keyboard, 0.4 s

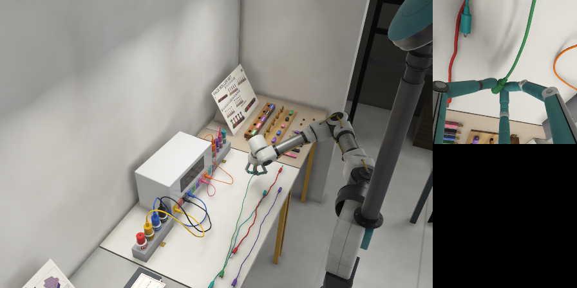R 195 1416 1568, 1 92 38, -81 -21 54, 6, tips 0 -20 198, 3 2 200, -4 1 200. Base. Camera 2341, 0 62 79, 100 0 0

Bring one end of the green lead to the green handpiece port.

> a6 r58 w3 k6 e9 j13 z23
